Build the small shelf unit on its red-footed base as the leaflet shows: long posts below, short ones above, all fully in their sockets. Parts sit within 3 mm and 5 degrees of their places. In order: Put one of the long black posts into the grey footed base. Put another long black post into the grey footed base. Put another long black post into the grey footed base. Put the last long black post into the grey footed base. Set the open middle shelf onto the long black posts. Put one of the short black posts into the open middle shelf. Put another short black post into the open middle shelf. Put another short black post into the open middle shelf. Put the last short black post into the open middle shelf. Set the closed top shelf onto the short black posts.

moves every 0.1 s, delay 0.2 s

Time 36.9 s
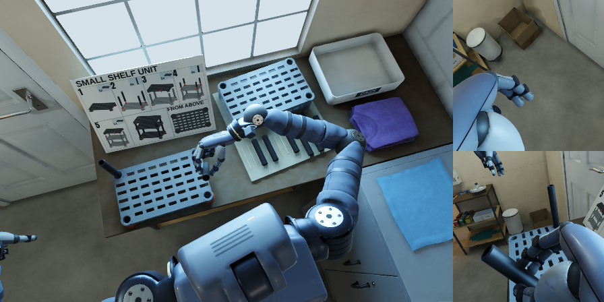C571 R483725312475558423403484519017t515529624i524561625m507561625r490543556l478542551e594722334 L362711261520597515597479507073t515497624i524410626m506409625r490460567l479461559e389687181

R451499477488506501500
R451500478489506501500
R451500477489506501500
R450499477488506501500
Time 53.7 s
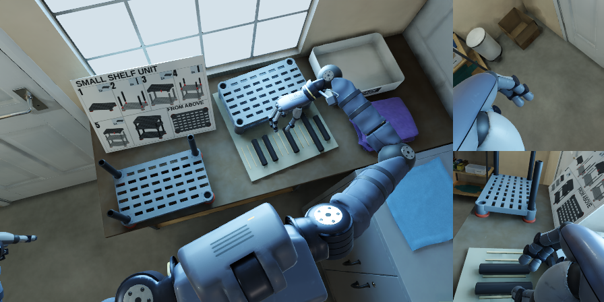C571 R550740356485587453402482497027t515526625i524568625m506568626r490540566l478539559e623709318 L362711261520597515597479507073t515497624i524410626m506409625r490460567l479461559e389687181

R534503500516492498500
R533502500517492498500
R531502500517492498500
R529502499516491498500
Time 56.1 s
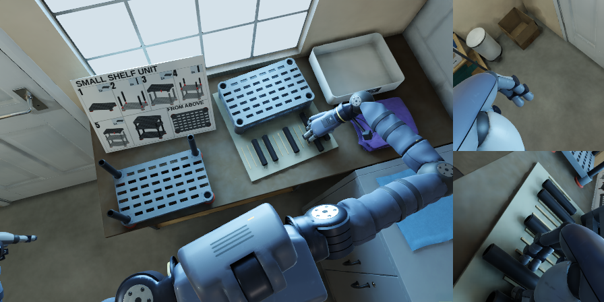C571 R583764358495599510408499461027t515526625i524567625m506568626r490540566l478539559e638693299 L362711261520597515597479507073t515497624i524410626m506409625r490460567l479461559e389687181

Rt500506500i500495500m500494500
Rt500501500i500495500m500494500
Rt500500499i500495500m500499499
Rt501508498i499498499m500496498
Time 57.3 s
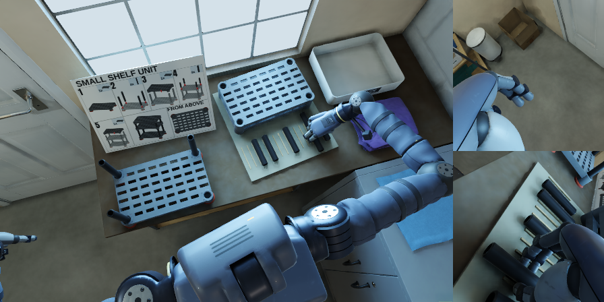C571 R583764358495599510408499461017t515530624i524563626m506562626r490540561l479539555e638693299 L362711261520597515597479507073t515497624i524410626m506409625r490460567l479461559e389687181

R494470498496502500500
R487463494491504500500r500501498l500501498
R482464492487505500500
R478470491484506500500
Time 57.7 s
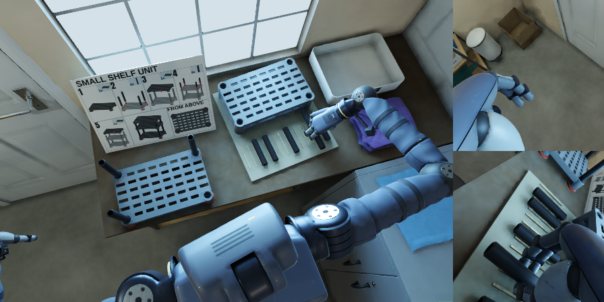C571 R581755357496600506407498463017t515531625i523563625m506562626r490541558l479540553e638692298 L362711261520597515597479507073t515497624i524410626m506409625r490460567l479461559e389687181

R476474490482507500500r500501499l500501499
R476476489482507500500
R475477488482507501500
R473478487483507501500r499501499
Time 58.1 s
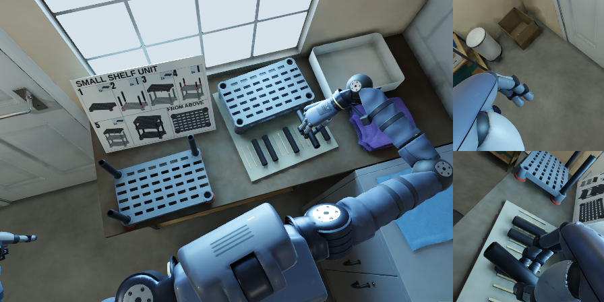C571 R572743352495598482404491473017t515531625i523563625m506562626r490542557l478542551e636695302 L362711261520597515597479507073t515497624i524410626m506409625r490460567l479461559e389687181

R471480486483507500500e493506511
R469482485482507500500e493505511
R468483484482507501500
R467486483482507501500
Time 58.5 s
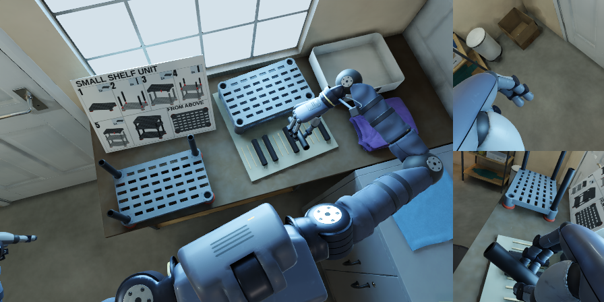C571 R560733345492591459402485486017t515531625i523563625m506562626r490543556l478542551e633699307 L362711261520597515597479507073t515497624i524410626m506409625r490460567l479461559e389687181

R465488481483507501500
R462490480483508501500t500515496
R460493479483508500500
R458496478482507500500
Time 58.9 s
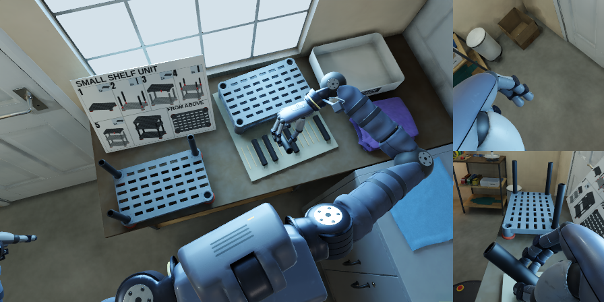C571 R543726336485575436402483503017t515531625i523563625m506562626r489543556l478542551e629703312 L362711261520597515597479507073t515497624i524410626m506409625r490460567l479461559e389687181

R456498476482507501500
R455498475483508501500
R455499475483508501500e488513509
R455499475483507501500
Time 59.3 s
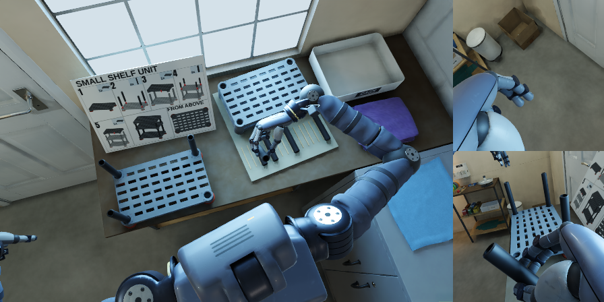C571 R527724326479559422402485515017t515531625i523563625m506562626r489543556l478542551e625708315 L362711261520597515597479507073t515497624i524410626m506409625r490460567l479461559e389687181

R455499475483507501500
R454500474483508500500
R454500474483508500500
R455500474483508501500e478519509
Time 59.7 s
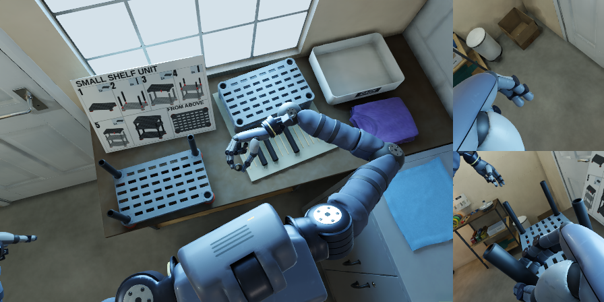C571 R505723314469535412405491530017t514531625i523563625m506562626r489543556l478542551e617717321 L362711261520597515597479507073t515497624i524410626m506409625r490460567l479461559e389687181

R459506477484507501500e477519508
R465513480487506500500
R479518488492505500500
R492518495
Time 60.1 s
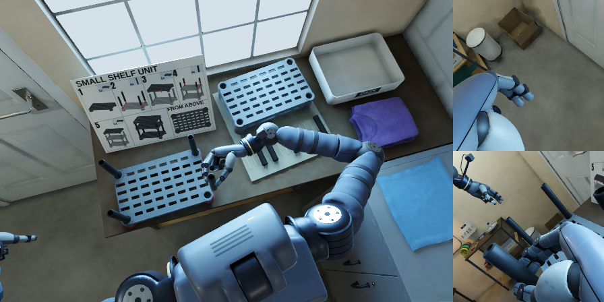C571 R487724304461513409408499540017t514531625i523563625m506562626r489543556l478542551e607726324 L362711261520597515597479507073t515497624i524410626m506409625r490460567l479461559e389687181

R499512499
hold
hold
hold
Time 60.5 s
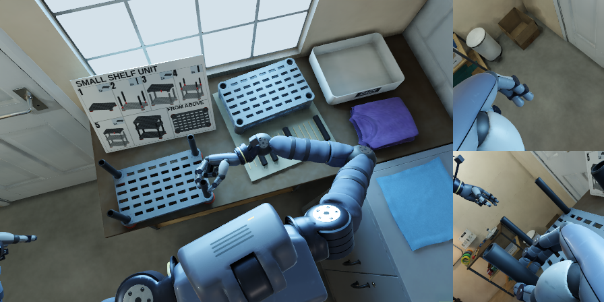C571 R485729302458511410409500542017t514531625i523563625m506562626r489543556l478542551e606729323 L362711261520597515597479507073t515497624i524410626m506409625r490460567l479461559e389687181

R500503501501500500500
R501505501502500500500
R501506501
R500506501502500501500
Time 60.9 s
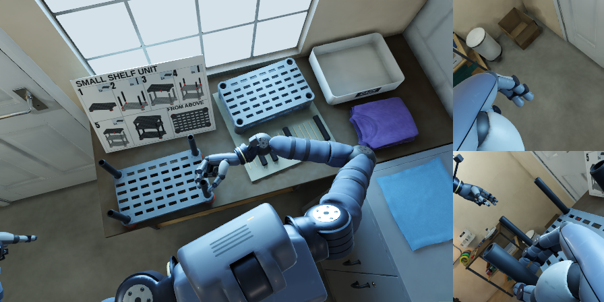C571 R485730302458512410409499542017t514531625i523563625m506562626r489543556l478542551e606729323 L362711261520597515597479507073t515497624i524410626m506409625r490460567l479461559e389687181

R500508500
R500509499
R500510500
R500510500
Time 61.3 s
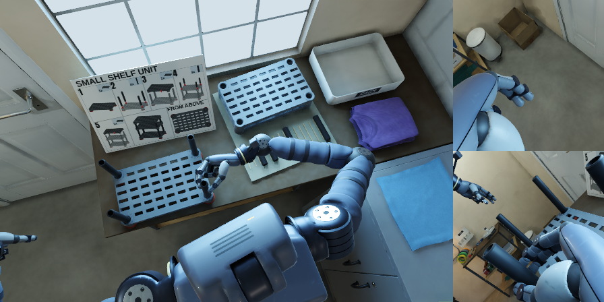C571 R485733303458513410409498542017t514531625i523563625m506562626r489543556l478542551e606731322 L362711261520597515597479507073t515497624i524410626m506409625r490460567l479461559e389687181

R500509500
R500507500
hold
hold
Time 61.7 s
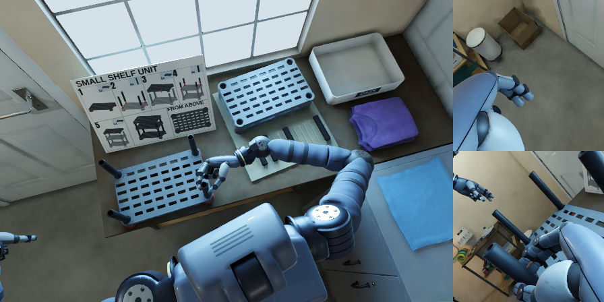C571 R485737303458513410409497542017t515531625i523563625m506562626r489543556l478542551e605733320 L362711261520597515597479507073t515497624i524410626m506409625r490460567l479461559e389687181

hold
Rt500508498i500497499m500496499
R501501500t499500500i500499500m500499500
R501500500t500498500i500501500m500501500
R501499501t500497500i500503500m500503500
R503497506t500497500i500504500m500504500
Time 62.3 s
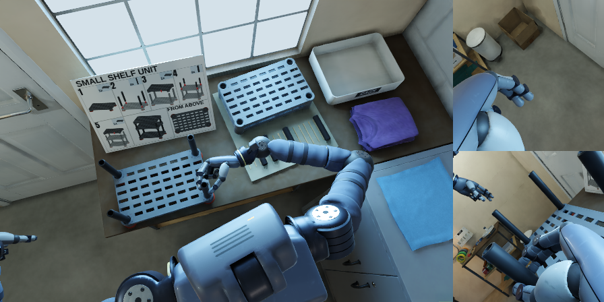C571 R485737303458513410409497542019t515529625i524563626m506563626r489543556l478542551e605733320 L362711261520597515597479507073t515497624i524410626m506409625r490460567l479461559e389687181

R505494512t500493500i500508500m500507500r500499502l500499501
R509490519t500494499i500505500m500506499r501497503l500500503
R511486523t500496499i500503500r500498506l500499503
R510487521r500499504l501498506
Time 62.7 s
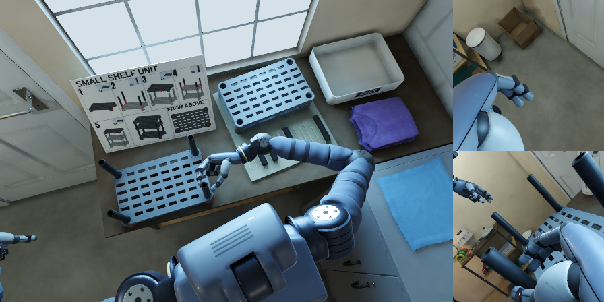C571 R486735306458513410409498542030t515524625i524570626m506569626r490542557l478541551e606732320 L362711261520597515597479507073t515497624i524410626m506409625r490460567l479461559e389687181

R507490515r500500503
R503494507r500500502l500500503
Rr500500502l500500502
Rt500501500r500500502
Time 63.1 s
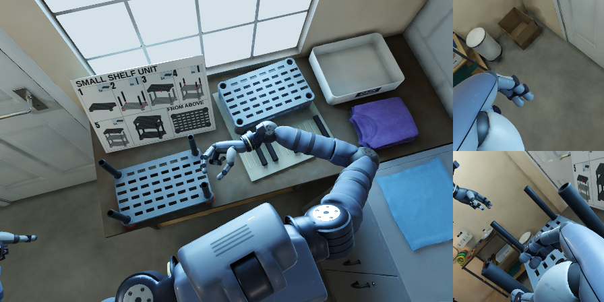C571 R490731314458513410409498542034t515522624i524571626m506571625r490540562l479539557e608729321 L362711261520597515597479507073t515497624i524410626m506409625r490460567l479461559e389687181

Rr500500502
Rr500500502 L500499500
R500496500e500492502 L500495500e500495500
R500488500e500485502 L500488500e500488500
R501479500e500480501 L500480500e500481500
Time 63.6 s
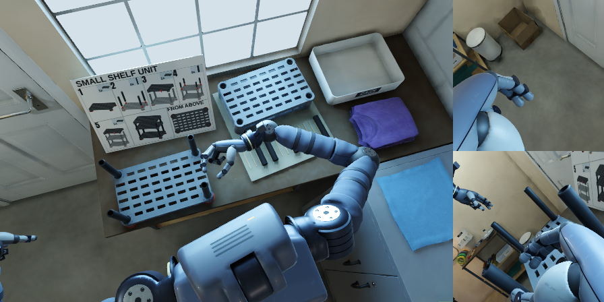C571 R490730314458513410409498542033t515523624i524571626m506571625r490540565l478540559e608729321 L362711261520597515597479507073t515497624i524410626m506409625r490460567l479461559e389687181

R501474500e501478501 L501474500e499480502
R501476500e500478501 L501476500e499480502
R500479500e500480500 L500479500e500480500
R500481500e499480500 L499481500e500480500
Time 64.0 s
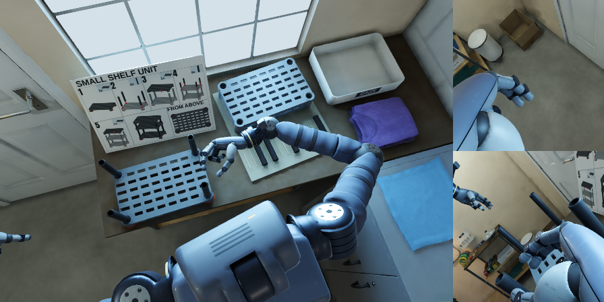C571 R490722314458513410409498542033t515523624i524571626m506571625r490540566l478540559e608721322 L362703261520597515597479507073t515497624i524410626m506409625r490460567l479461559e389680181

R500480500e499480500 L500480500e500480500
R500481500e500480500 L500481500e501480499
R500487500e499483499 L501486500e502480497
hold
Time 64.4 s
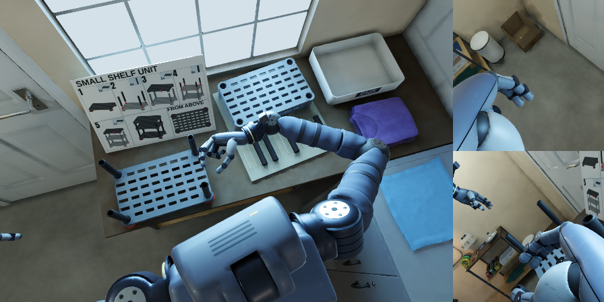C571 R490714314458513410409498542033t515523624i524571626m506571625r490540566l478540559e608712322 L362694261520597515597479507073t515497624i524410626m506409625r490460567l479461559e388672181

hold
hold
hold
R500499500
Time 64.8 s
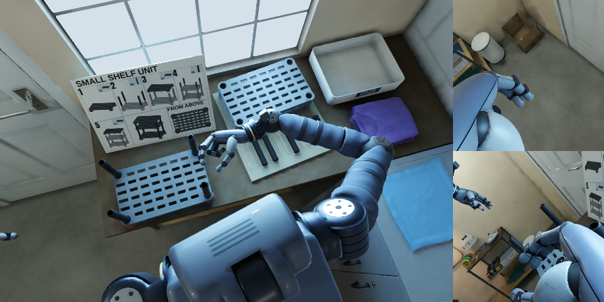C571 R490711314458513410409498542033t515523624i524571626m506571625r490540566l478540559e608708322 L362691261520597515597479507073t515497624i524410626m506409625r490460567l479461559e389667181

hold
B500500496
B500500489
L500500500 B500500482
B500500475
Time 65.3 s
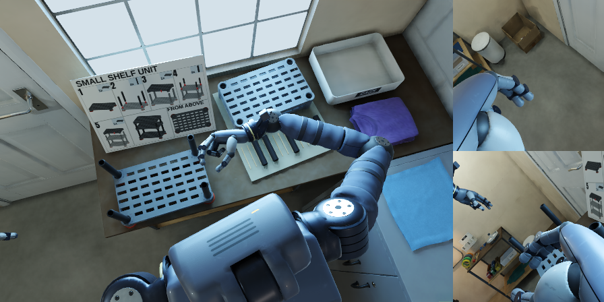C571 R490710314458513410409498542033t515523624i524571626m506571625r490540566l478540559e608708322 L362691262520597515597479507073t515497624i524410626m506409625r490460567l479461559e389667181

R501500500 B500500469
L501500501 B500500463
R501500500 B500500457
L500500501 B500500451
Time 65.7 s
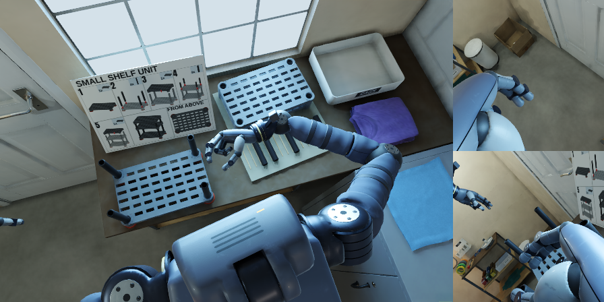C571 R496710315452513413412498548033t515523624i524571626m506571625r490540566l478540559e614708315 L364691272521597513598479500073t515497624i524410626m506409625r490460567l479461559e386667190

B500500445
B500500440
L501499500 B500500436
L501499500 B500500431
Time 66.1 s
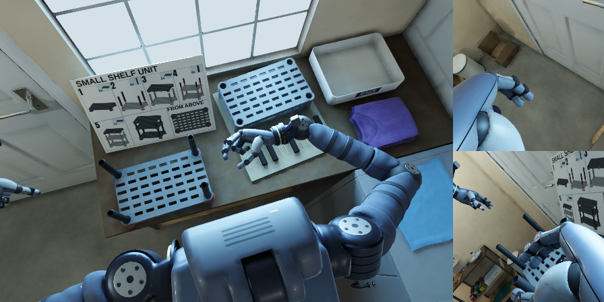C571 R510710317438513422422498562033t515523624i524571626m506571625r490540566l478540559e628708295 L373691296523597509596479484073t515497624i524410626m506409625r490460567l479461559e380667215

R501499499 B500500427
B500500424
R501500500 L501500500 B500500421
B500500418
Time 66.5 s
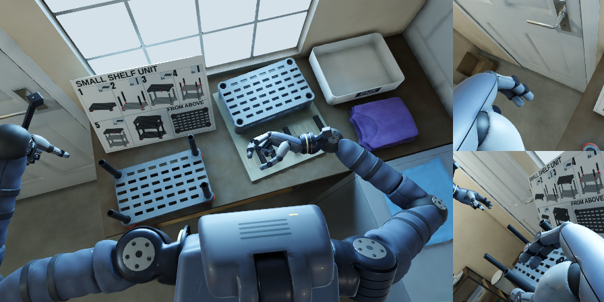C571 R526710317426513435434498575033t515523624i524571626m506571625r490540566l478540559e637708276 L387691321524597505592479467073t515497624i524410626m506409625r490460567l479461559e379667236

B500500416
B500500415
B500500413
L500499500 B500500412
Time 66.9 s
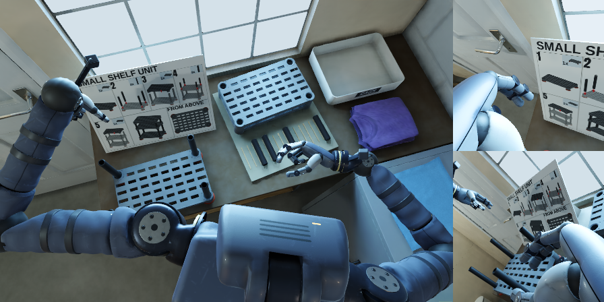C571 R546710312412513454454498589033t515523624i524571626m506571625r490540566l478540559e644708246 L412691348525597499582479446073t515497624i524410626m506409625r490460567l479461559e384667268

B500500413
B500500414
B500500415
B500500416
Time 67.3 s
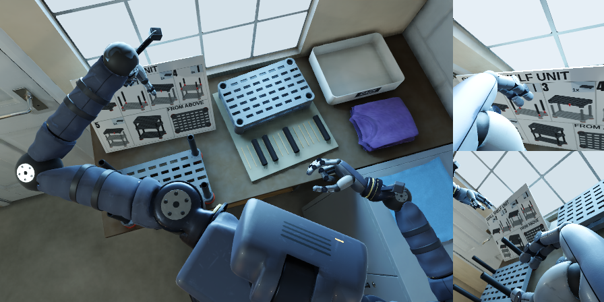C571 R566710301403513478478498597033t515523624i524571626m506571625r490540566l478540559e644708212 L446691371524597493565479427073t515497624i524410626m506409625r490460567l479461559e398667300

B500500418
B500500421
B500500424
B500500428
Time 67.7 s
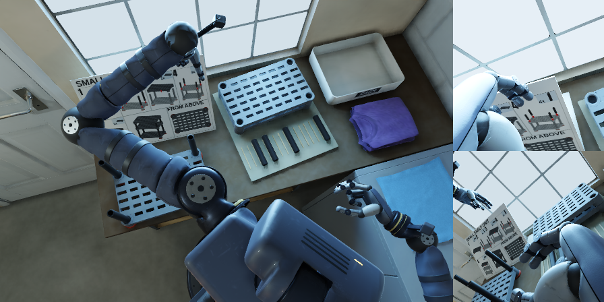C571 R581710286401513503502498600033t515523624i524571626m506571625r490540566l478540559e635708181 L482691383521597487545479414073t515497624i524410626m506409625r490460567l479461559e419667327

B500500432
B500500437
L499500500 B500500442
B500500447
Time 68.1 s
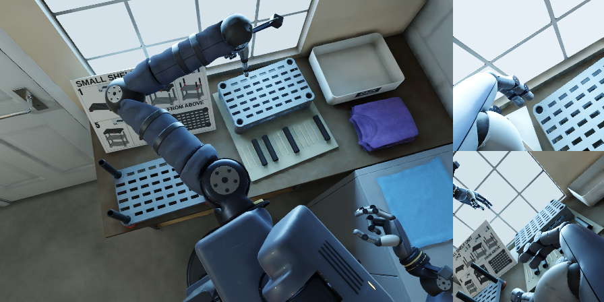C571 R591710271404513524524498597033t515523624i524571626m506571625r490540566l478540559e622708157 L516691387518597483526479406073t515497624i524410626m506409625r490460567l479461559e442667345

B500500452
L499500500 B500500458
B500500465
R499500501 L499500500 B500500471
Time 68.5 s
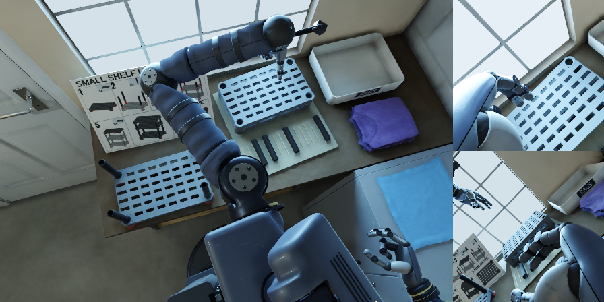C571 R597710258409513539539498592033t515523624i524571626m506571625r490540566l478540559e608708140 L541691384515597480510479403073t515497624i524410626m506409625r490460567l479461559e461667355

B500500478
L499500500 B500500484
L498500500 B500500491
B502500497
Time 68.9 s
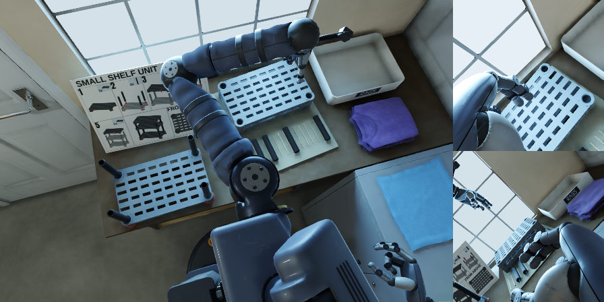C571 R599710250413513547547498588033t515523624i524571626m506571625r490540566l478540559e600708132 L554691381513597479502479402073t515497624i524410626m506409625r490460567l479461559e472667360

B512500500
B526500501
B541500501
B551500501
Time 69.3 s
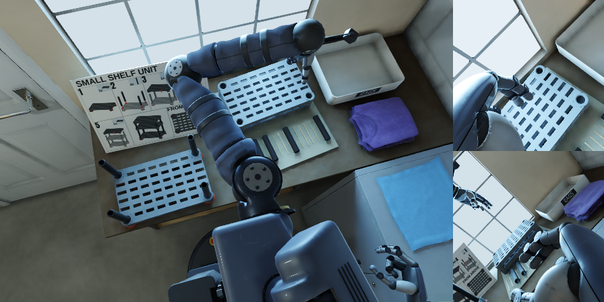C571 R600710249414514548549497587033t515523624i524571626m506571625r490540566l478540559e600708131 L557691381513597479500479402073t515497624i524410626m506409625r490460567l479461559e475667360

B558500501
B558500501
R499499500 B554500500
B545500500
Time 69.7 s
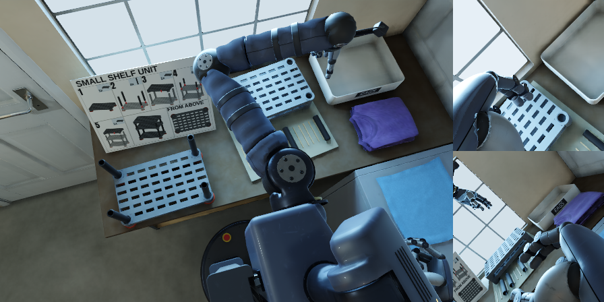C571 R621711255414513548549498587033t515523624i524571626m506571625r490540566l478540559e620708137 L578691386513597479500479402073t515497624i524410626m506409625r490460567l479461559e495667365

B532500500
B516500500
B504500502
B499500506
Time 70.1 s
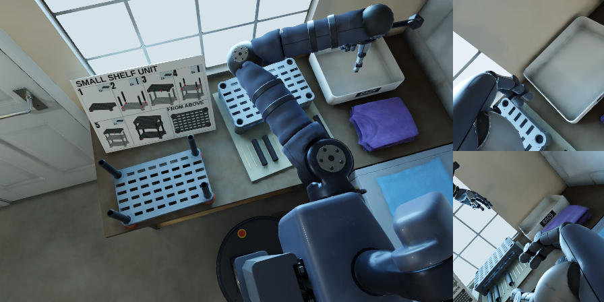C571 R640711260413513548548498588033t515523624i524571626m506571625r490540566l478540559e638708142 L597691392513597479500479402073t515497624i524410626m506409625r490460567l479461559e513667370

B499500513
B500500519
B500500526
B500500531
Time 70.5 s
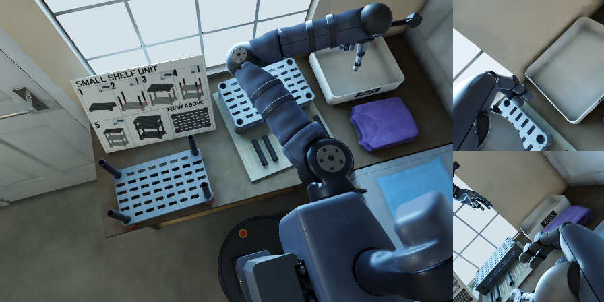C571 R639710261413514547547497588033t515523624i524571626m506571625r490540566l478540559e641708143 L593691392514597479502479402073t515497624i524410626m506409625r490460567l479461559e512667370

L498500500 B500500537
R497499500 B500500542
B500500548
B500500553
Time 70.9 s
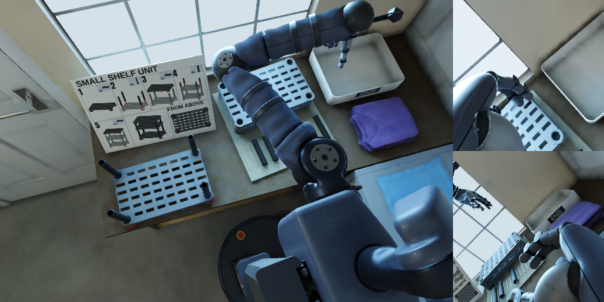C571 R638710269409513539539498592033t515523624i524571626m506571625r490540566l478540559e650708151 L581691395515597480510479403073t515497624i524410626m506409625r490460567l479461559e501667365

L501500501 B500500558
B500500562
R499499500 B500500566
R498499500500499500500 L498500499 B500500570
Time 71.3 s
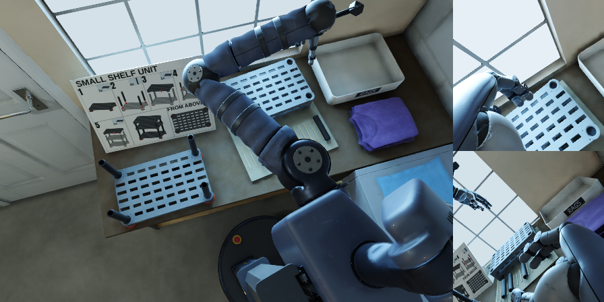C571 R633710281404513524524498597033t515523624i524571626m506571625r490540566l478540559e662708167 L557691397518597483525479406073t515497624i524410626m506409625r490460567l479461559e482667355

R499500500 B500500574
B500500577
B500500579
B500500582
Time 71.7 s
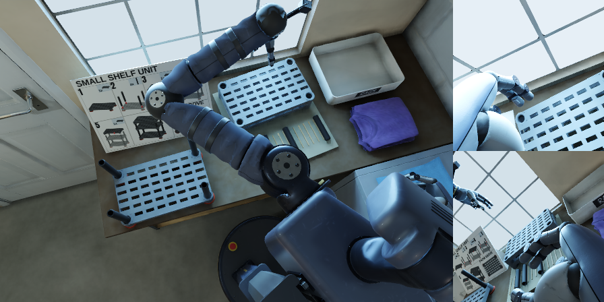C571 R622710296401513503503498600033t515523624i524571626m506571625r490540566l478540559e675708191 L525691394521597487544479413073t515497624i524410626m506409625r490460567l479461559e461667338

B500500584
B500500586
B500500587
B500500588
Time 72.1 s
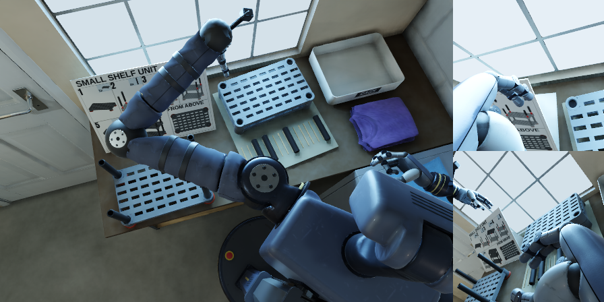C571 R605710312404513477476498597033t515523624i524571626m506571625r490540566l478540559e685708229 L485691380524597493566479428073t515497624i524410626m506409625r490460567l479461559e436667305

B500500588
L499499499 B500500588
B500500588
B500500587
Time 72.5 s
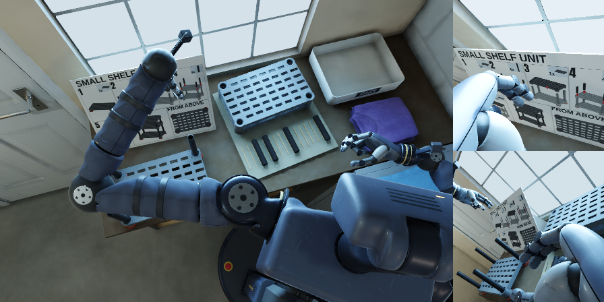C571 R588710322411513455455498589033t515523624i524571626m506571625r490540566l478540559e685708255 L455691361525597499580479444073t515497624i524410626m506409625r490460567l479461559e426667281

L501500500 B500500585
B500500583
B500500581
B500500578
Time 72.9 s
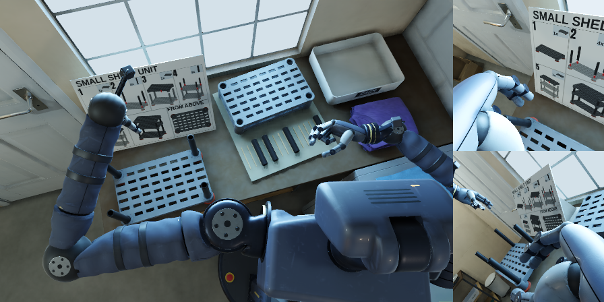C571 R567710327426513434434498575033t515523624i524571626m506571625r490540566l478540559e677708287 L428691331524597505592479467073t515497624i524410626m506409625r490460567l479461559e420667246

B500500574
B500500571
B500500567
B500500563
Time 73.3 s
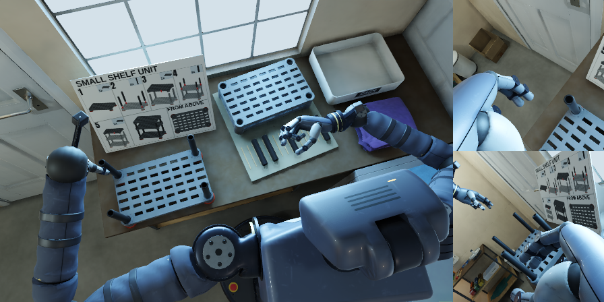C571 R547710328443513419418498557033t515523624i524571626m506571625r490540566l478540559e664708314 L411691299523597511597479489073t515497624i524410626m506409625r490460567l479461559e423667215

B500500559
B500500554
L500500501 B500500549
B500500543
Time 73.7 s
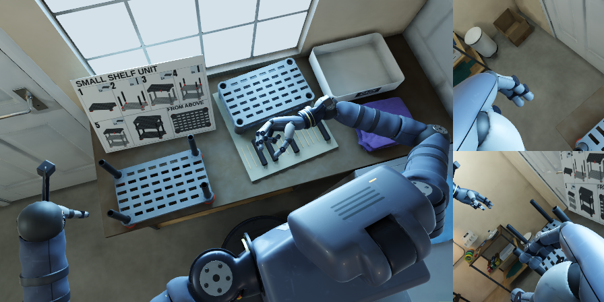C571 R529710324461513409408498539033t515523624i524571626m506571625r490540566l478540559e644708337 L402691268520597515597479509073t515497624i524410626m506409625r490460567l479461559e433667186

B500500538
B500500532
B500500527
R501500500500501500500 L501499501 B500500521
